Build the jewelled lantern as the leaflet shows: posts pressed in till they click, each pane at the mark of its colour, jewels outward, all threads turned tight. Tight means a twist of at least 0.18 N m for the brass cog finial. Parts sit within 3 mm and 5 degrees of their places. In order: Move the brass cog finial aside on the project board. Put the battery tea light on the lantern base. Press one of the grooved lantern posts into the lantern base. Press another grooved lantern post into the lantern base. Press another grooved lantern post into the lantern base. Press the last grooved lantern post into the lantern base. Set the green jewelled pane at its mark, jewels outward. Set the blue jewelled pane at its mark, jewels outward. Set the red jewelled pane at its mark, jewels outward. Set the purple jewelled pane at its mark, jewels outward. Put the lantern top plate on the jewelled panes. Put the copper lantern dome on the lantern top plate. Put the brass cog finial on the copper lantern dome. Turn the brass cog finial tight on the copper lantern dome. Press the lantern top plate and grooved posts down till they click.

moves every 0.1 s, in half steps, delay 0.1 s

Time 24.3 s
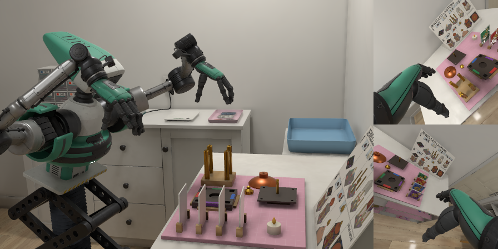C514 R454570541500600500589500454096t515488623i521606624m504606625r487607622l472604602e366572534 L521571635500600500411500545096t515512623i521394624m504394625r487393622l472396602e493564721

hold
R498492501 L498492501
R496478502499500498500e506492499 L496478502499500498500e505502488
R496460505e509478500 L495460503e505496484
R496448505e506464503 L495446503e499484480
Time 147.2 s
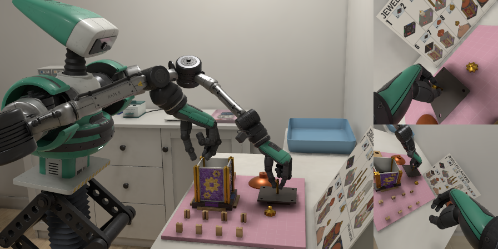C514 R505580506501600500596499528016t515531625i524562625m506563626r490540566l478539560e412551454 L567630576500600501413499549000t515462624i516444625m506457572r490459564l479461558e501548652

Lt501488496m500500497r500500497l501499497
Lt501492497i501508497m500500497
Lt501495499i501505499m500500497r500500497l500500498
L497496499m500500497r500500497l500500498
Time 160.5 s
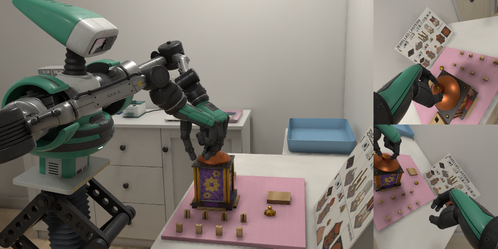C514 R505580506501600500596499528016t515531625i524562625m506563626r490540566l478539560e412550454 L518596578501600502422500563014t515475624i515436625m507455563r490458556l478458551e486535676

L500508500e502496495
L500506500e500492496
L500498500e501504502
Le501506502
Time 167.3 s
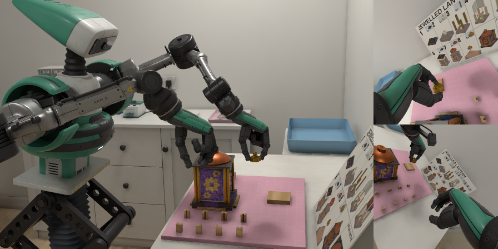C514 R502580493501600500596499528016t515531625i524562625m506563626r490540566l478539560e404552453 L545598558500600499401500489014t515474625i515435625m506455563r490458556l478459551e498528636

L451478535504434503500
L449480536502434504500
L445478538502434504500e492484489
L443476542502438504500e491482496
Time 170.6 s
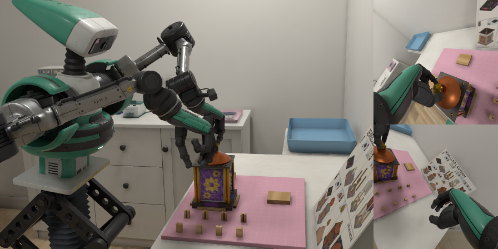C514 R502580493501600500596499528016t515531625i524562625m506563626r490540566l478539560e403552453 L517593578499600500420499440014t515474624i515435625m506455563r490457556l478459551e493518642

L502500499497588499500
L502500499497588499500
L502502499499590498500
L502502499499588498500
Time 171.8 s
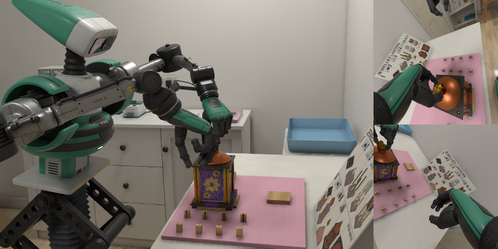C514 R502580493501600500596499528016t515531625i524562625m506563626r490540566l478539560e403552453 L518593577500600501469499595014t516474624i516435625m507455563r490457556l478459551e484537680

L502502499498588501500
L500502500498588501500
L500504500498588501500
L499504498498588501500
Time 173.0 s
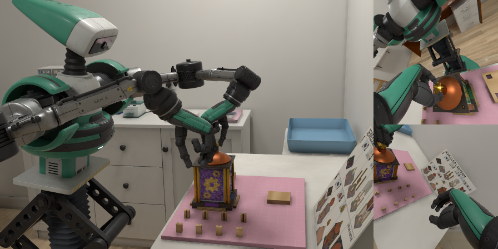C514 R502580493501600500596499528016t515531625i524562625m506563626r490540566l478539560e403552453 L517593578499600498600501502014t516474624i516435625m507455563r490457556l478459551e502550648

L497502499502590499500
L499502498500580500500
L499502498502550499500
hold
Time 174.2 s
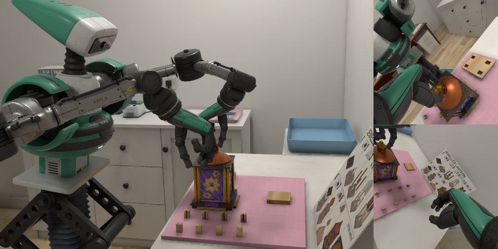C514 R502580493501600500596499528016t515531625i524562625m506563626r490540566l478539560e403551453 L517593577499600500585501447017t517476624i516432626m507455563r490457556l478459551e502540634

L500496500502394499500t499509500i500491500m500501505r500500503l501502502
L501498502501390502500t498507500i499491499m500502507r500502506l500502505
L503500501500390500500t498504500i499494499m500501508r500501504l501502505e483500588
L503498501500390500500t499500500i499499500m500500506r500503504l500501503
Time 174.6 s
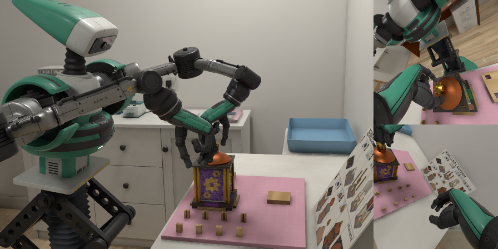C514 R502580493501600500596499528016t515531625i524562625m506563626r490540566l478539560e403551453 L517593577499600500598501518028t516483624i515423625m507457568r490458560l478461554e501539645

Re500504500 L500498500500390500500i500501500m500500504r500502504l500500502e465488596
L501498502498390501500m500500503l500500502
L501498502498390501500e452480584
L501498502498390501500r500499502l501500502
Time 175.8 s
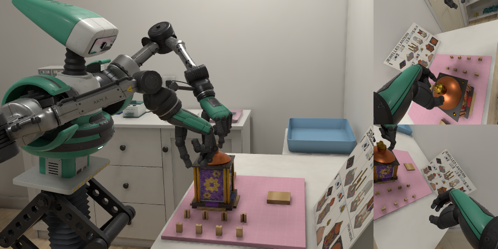C514 R502580493501600500596499528016t515531625i524562625m506563626r490540566l478539560e404552453 L518593578498600500437499578028t515483624i515424625m507457574r490460566l479461560e479518674

L500500500502412499500e535518472
L500500500503398501500e543506445
L499498498503392501500
L497498499503390501500
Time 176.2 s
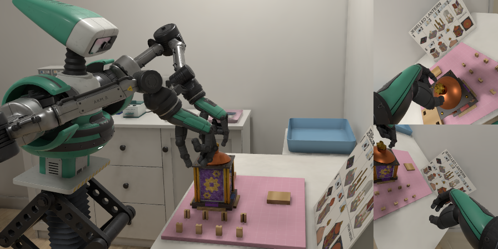C514 R502580493501600500596499528016t515531625i524562625m506563626r490540566l478539560e404552453 L518593578498600499403499523028t515483624i515424625m507457574r490459566l479461560e484519668

L497500499504390500500e522468389
L496500500504390500500
L496500500503390501500e516492398
L496502502504394503500e509494409
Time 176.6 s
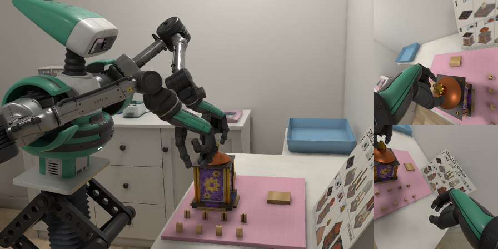C514 R502580493501600500596499528016t515531625i524562625m506563626r490540566l478539560e404552453 L518593578500600499415499448028t515483624i515424625m507457574r490459566l479461560e489514647

L498500501504430503500
L497500499503470501500
hold
hold
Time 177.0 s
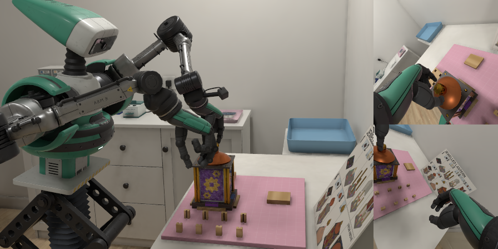C514 R502580493501600500596499528016t515531625i524562625m506563626r490540566l478539560e404552453 L517593578500600500444500417028t515483624i515424625m507457574r490459566l479461560e490513635

hold
hold
L499500498500498500500t500495500i500505500
L497502499500492500500
L498502501499486498500t500495500
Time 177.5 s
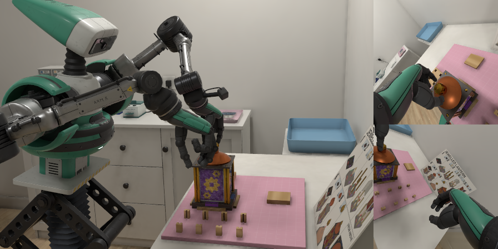C514 R502580493501600500596499528016t515531625i524562625m506563626r490540566l478539560e404552453 L517593578499600500444500417026t515482625i515425625m507457574r490459566l479461560e490513634

L498502501499484498500t500496500i500504500
L500502500501486497500t500496500i500504500
Lt500496500i500504500
Lt499500500i500504500
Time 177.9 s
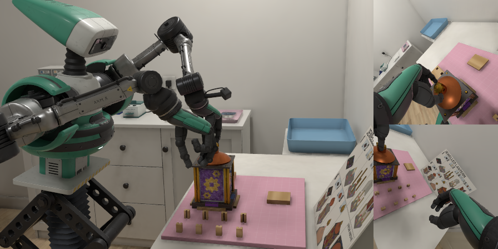C514 R502580493501600500596499528016t515531625i524562625m506563626r490540566l478539560e404552453 L517593578501600500452500412018t515477625i515430625m507457574r490459566l479461560e491514632

Lt500501500i500504500
L498502501498506501500t500497499i500502499
L500504500500514500500t501491498i501505498m500500498r500500498l500500498
L500504500500528500500t500492499i500503499m500500497r500500497l501500497
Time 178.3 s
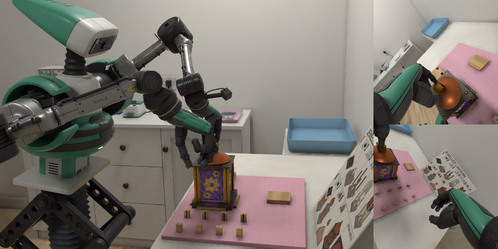C514 R502580493501600500596499528016t515531625i524562625m506563626r490540566l478539560e404552453 L517594578501600500452500412017t515476625i515433625m507457574r490459566l479461560e491514633

L500502500500546500500t500494499m500500497
L500500500500562500500i500504500m500500497r500500497l501499497
L501502502500576500500t500494499i501506499m500500497r500500497
L503502501500584500500t499493498i501508498m500500497l500500498
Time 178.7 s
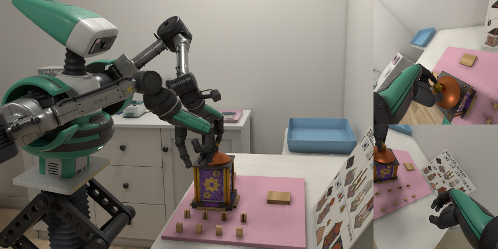C514 R502580493501600500596499528016t515531625i524562625m506563626r490540566l478539560e404552453 L517594578501600500428500431014t516474624i515432625m507456571r490460563l479461556e490513638

L503502501500586500500t500492498i502508498m500500497r500500497l500500498
L502502499500586500500t500490498i502509498m500500497l500500498
L500502500499588498500t500489498i501509498m500500497r500499497l500499498
L502502499499588498500m500500497l500499498
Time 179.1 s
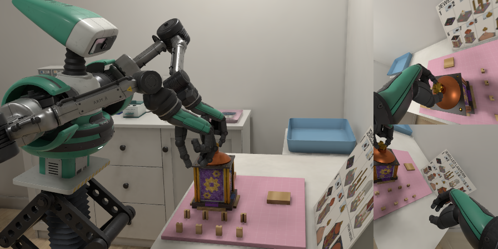C514 R502580493501600500596499528016t515531625i524562625m506563626r490540566l478539560e404552453 L518594578500600500401500485014t515474624i516434625m507456567r490460560l479460554e489516654

L502502499500586500500r500499498
L502502499498586501500m500499498l500499499
L502502499498588501500
L503504501498588501500r499499499l500499499
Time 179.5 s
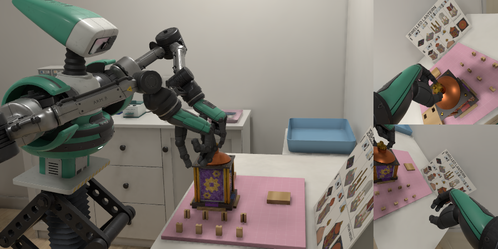C514 R502580493501600500596499528016t515531625i524562625m506563626r490540566l478539560e404552453 L518594577500600501411500546014t515474624i515434625m507456564r490459557l478459552e485524671

L502504499498586501500
L502504499498586501500
L502502499500586500500
L502504499500586500500
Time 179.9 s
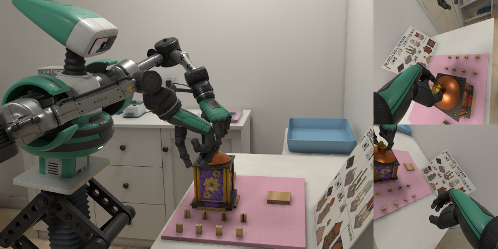C514 R502580493501600500596499528016t515531625i524562625m506563626r490540566l478539560e404552453 L517594577501600501455500589014t515474624i515434625m507455563r490458557l478458551e483533679

L502504499498586501500
L502504499499588503500
L501504497499588503500
L499504498499588503500
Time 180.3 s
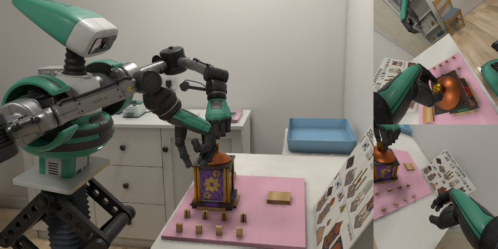C514 R502580493501600500596499528016t515531625i524562625m506563626r490540566l478539560e404552453 L517594577502600500516499599014t516474624i515434625m507455563r490458556l478458551e488540676

L499504498501588502500
L498504496501588502500
L496504497501588502500
L496502497503588501500
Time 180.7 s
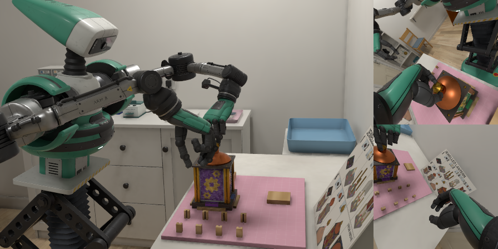C514 R502580493501600500596499528016t515531625i524562625m506563626r490540566l478539560e404552453 L517594577502600499571499571014t516474624i515434625m507455563r490458556l478458551e496545664

L496504497504588503500
L496504497504588503500
L496502497503588501500
L496502497503588501500
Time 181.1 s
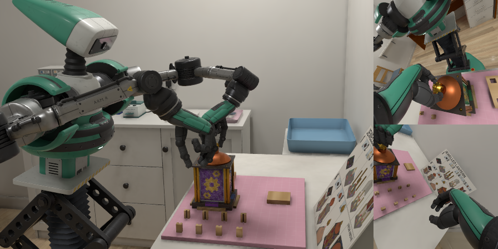C514 R502580493501600500596499528016t515531625i524562625m506563626r490540566l478539560e404552453 L517594577501600499599499516014t516474624i515434625m507455563r490458556l478458551e502548649

L497504499503588501500
L497502499503572501500
L497502499503540501500
hold
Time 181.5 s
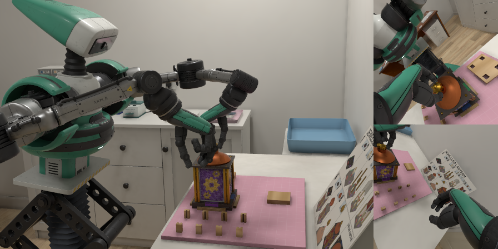C514 R502580493501600500596499528016t515531625i524562625m506563626r490540566l478539560e404552453 L517594577501600499591499458014t516474624i515434625m507455563r490458556l478458551e503548638

hold
Le498484496
L500500500500500500500t499493499i501506499e500498500
L499498498t500498500i500501500e500498500
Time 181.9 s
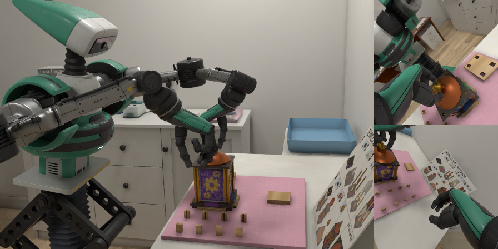C514 R502580493501600500596499528016t515531625i524562625m506563626r490540566l478539560e404552453 L517594577501600499588499453014t516473624i515434625m507455563r490458556l478458551e503546636

L497498499t500501500i500499500e499490498
Lt500501500i500499500e498484496
L497498499503486501500t500502500i500498500e496482502
L499498498502448499500t500502500i500498500e495486525
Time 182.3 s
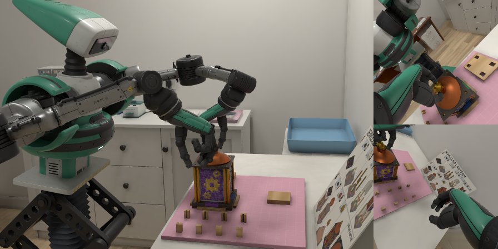C514 R502580493501600500596499528016t515531625i524562625m506563626r490540566l478539560e404552453 L517594577501600499588499453016t516475625i515432625m507455563r490458556l478458551e503544637

L502498499500410500500t499507500i500493500m500501503r500500502l500501501e494494553
L501498502498392501500t499507500i500492500m500500506r500501504l501503503
L501498502498390501500i500494500m500502507r500501503l500501504
L501498502498390501500i500498500m499500506r500501506l501501503
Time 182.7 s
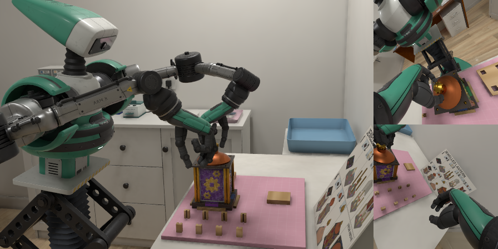C514 R502580493501600500596499528016t515531625i524562625m506563626r490540566l478539560e404552453 L517594577501600500600499504025t515481625i515426625m507456566r490458558l478459552e502543646

L503498501498390501500m499500505l500499504e467502597
L503498501498390501500r500501505l501501505e459490594
L501498502496390502500m500500502r500500502
L501498502496390502500m500500501r500500502e452484580
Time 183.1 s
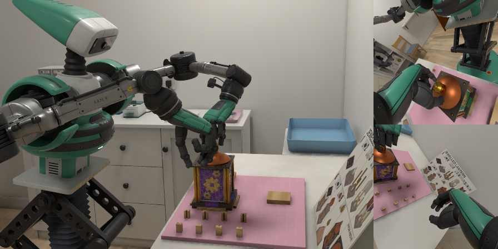C514 R502580493501600500596499528016t515531625i524562625m506563626r490540566l478539560e403552453 L518594577501600501568498573028t515483625i515423625m506456573r490459564l478460557e496543664

L501496502497392499500m500500501
L500496500497398499500
L497500499498404501500e465468532
L499498498498410501500
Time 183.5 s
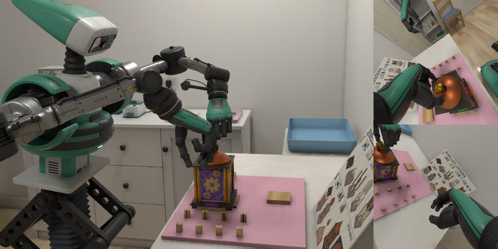C514 R502580493501600500596499528016t515531625i524562625m506563626r490540566l478539560e403551453 L518594577501600501498499600028t515483625i515423625m506457574r490460566l479461559e487539678

L500498500500414500500
L498498501500416500500e500484491
L498500501500410500500e517504482
L500500500500402500500
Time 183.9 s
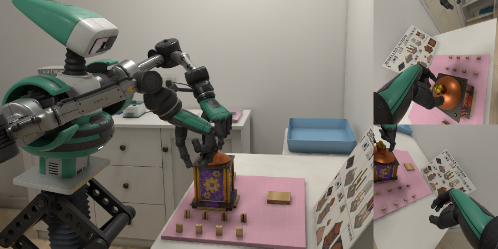C514 R502580493501600500596499528016t515531625i524562625m506563626r490540566l478539560e404552453 L518594577500600500440500580028t515483625i515423625m506457574r490460566l479461559e484533679

L500498500502396499500
L499498498502392499500
L499498498502390499500e539464398
L498500501503390501500e530460391
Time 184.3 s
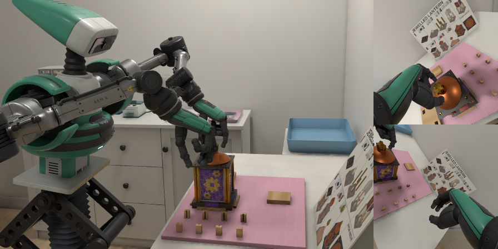C514 R502580493501600500596499528016t515531625i524562625m506563626r490540566l478539560e404552453 L518594578500600499402500520028t515483625i515423625m506457574r490460566l479461559e490530668

L498500501503390501500e524468388
L498500501503390501500
L496502500503390501500e512486403
L496502500504398503500e491464407
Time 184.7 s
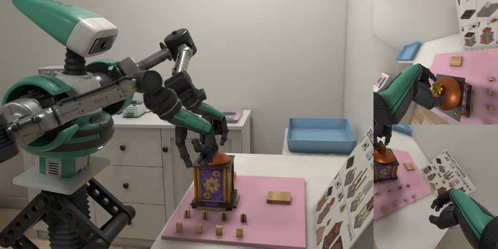C514 R502580493501600500596499528016t515531625i524562625m506563626r490540566l478539560e404552453 L518594578501600498417500444028t515483625i515423625m506457574r490460566l479461559e495524647

L497498499503434501500
L497498499503472501500e492484472
L498498501501494502500
hold
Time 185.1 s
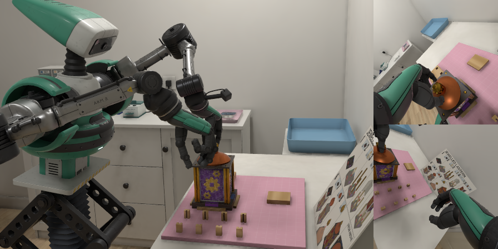C514 R502580493501600500596499528016t515531625i524562625m506563626r490540566l478539560e404552453 L517594578501600500453500412028t515483625i515423625m506457574r490460566l479461559e494519634

L498500501t500496500i500503500
L498500501500498500500t500494500i500505500
L498498501500496500500i500505500
L497498504500494500500t500494500i500505500
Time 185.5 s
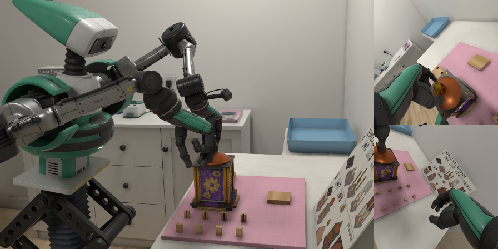C514 R502580493501600500596499528016t515531625i524562625m506563626r490540566l478539560e404552453 L517594578501600500454500411024t515480625i515426625m506457574r490460566l479461559e494519634

L497498504499494498500t500495500i500505500
L499498503t500495500i500505500
Lt500500499i500505500
Lt500497499i500502500
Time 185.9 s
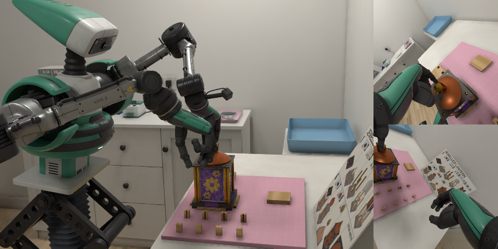C514 R502580493501600500596499528016t515531625i524562625m506563626r490540566l478539560e404552453 L517594578502600499457500410017t515476625i515431626m506457574r490460566l479461559e494519634

L500502500500502500500t500492498i500505498m500500499r500500499l500500499
L500504500500510500500t501487498i501509498m500500497r500500497l500500497
L498504501502522499500t501486497i502511497l501500497
L498502501502540499500m500500497r500500497
L501504502500554500500t499489497m500500497r500500497l501499497
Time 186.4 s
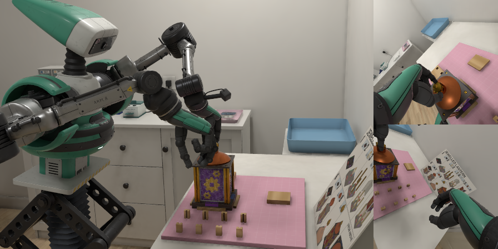C514 R502580493501600500596499528016t515531625i524562625m506563626r490540566l478539560e404552453 L517594578502600500450501413013t516473624i515433625m506456572r490460564l479461557e494518635

L501502502501570502500m500500497
L501502502500582500500m500500497r500500497
L503502501500586500500m500500497r500499497l500500498
L503502501500588500500
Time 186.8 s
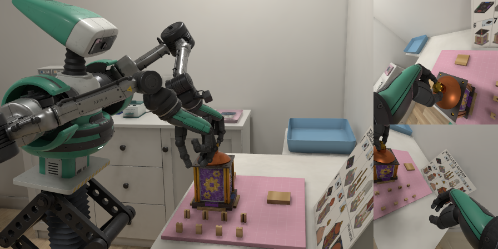C514 R502580493501600500596499528016t515531625i524562625m506563626r490540566l478539560e404552453 L517594578501600500416501446013t515473624i516433625m506456568r490460561l479460554e493518645

L502502499502588499500t501489498m500500497r500499497l500499498
L500502500500588500500
L502502499500588500500
L502502499500588500500m500499498r500499499l500499499
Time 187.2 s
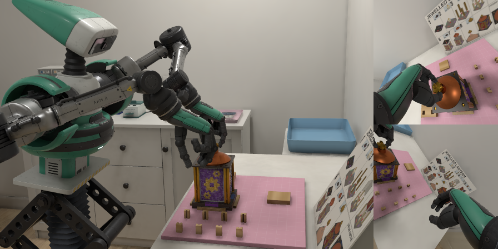C514 R502580493501600500596499528016t515531625i524562625m506563626r490540566l478539560e404552453 L517594578501600500400501505013t515473624i516433625m506456565r490459557l479459552e490523662

L500502500499588498500
L500504500497588499500
L500504500498588501500
L502502499500586500500
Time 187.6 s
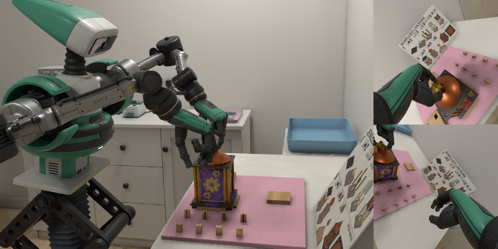C514 R502580493501600500596499528016t515531625i524562625m506563626r490540566l478539560e404552453 L517595578502600501422501563013t515472624i516433625m506455563r490458557l478458551e485531677

L502502499500586500500
L502504499500586500500
L502504499498588501500
L499504498499588503500
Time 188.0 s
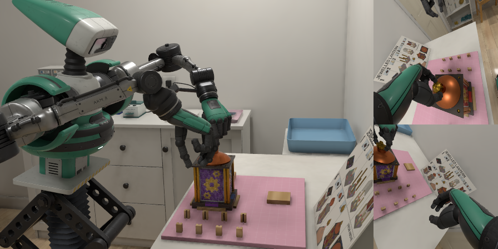C514 R502580493501600500596499528016t515531625i524562625m506563626r490540566l478539560e404552453 L517595578502600501474500596013t515472624i516433625m506455563r490458557l478458551e484538680

L499504498501588502500
L499504498501588502500
L496504497501588502500
L496504497501588502500
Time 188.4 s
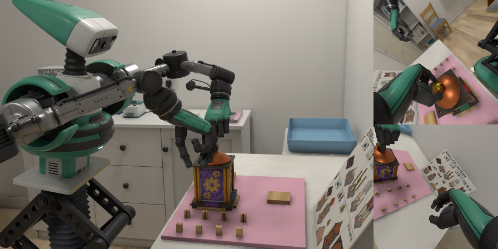C514 R502580493501600500596499528016t515531625i524562625m506563626r490540566l478539560e404552453 L517595578502600500535499594013t515472624i516433625m506455563r490458557l478458551e491544674

L496504497501588502500
L496504497503588501500
L496504497503588501500
L496504500503590501500
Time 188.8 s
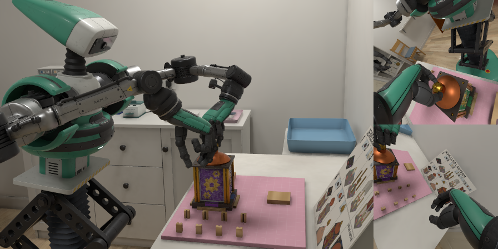C514 R502580493501600500596499528016t515531625i524562625m506563626r490540566l478539560e404552453 L517595578502600499583498555013t515473624i516433625m506455563r490458557l478458551e498547660

L496502500503590501500
L496502500503588501500
L497504499503588501500
L498504501504582500500
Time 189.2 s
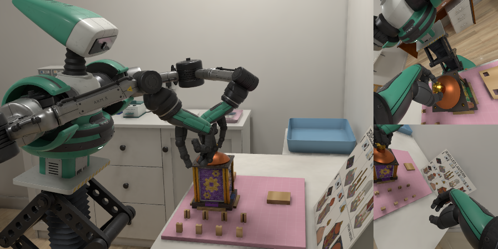C514 R502580493501600500596499528016t515531625i524562625m506563626r490540566l478539560e404552453 L517595578502600499600498495013t516473624i516433625m506455563r490458557l478458551e503549646

L498502501504554500500
hold
hold
hold
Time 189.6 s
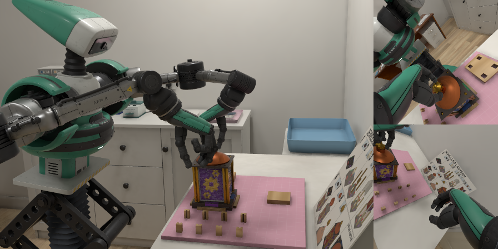C514 R502580493501600500596499528016t515531625i524562625m506563626r490540566l478539560e404552453 L517595578502600500590498457013t516473624i516433625m506455563r490458557l478458551e503549638

L500498500500500500500t501494499i500504499e498490501
Lt500499500i500499500e499484498
L497498499t500501500i500499500
L497498499500492500500t500501500i500499500e498482501
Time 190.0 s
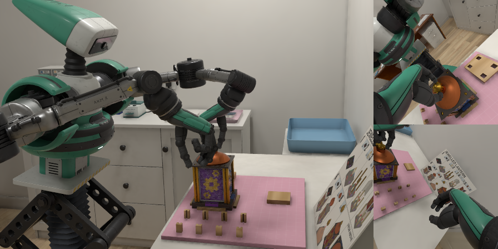C514 R502580493501600500596499528016t515531625i524562625m506563626r490540566l478539560e404552453 L517594578502600500590498457014t516473625i516432625m506455563r490458557l478458551e503547638

L500498500500456500500t500502500i500498500e494478523
L500498500498416501500t500502500i500497500
L500500500498396501500t500509499i500492500m500501504r500502502l500502502
L501498502498390501500t500509499m500502507r500502506l501503503
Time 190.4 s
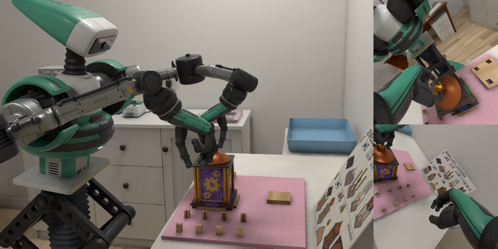C514 R502580493501600500596499528016t515531625i524562625m506563626r490540566l478539560e404552453 L517594577502600500599498485019t515476625i516430625m506455563r490458557l478458551e502545643

L501498502496390502500t500508499i499496500m500501509l500502505e474504595
L501498502496390502500t500502500
L501498502496390502500t500499500m500499504r500500502l500500502
L503498501498388501500t500498500r500500502l501500502e454492588
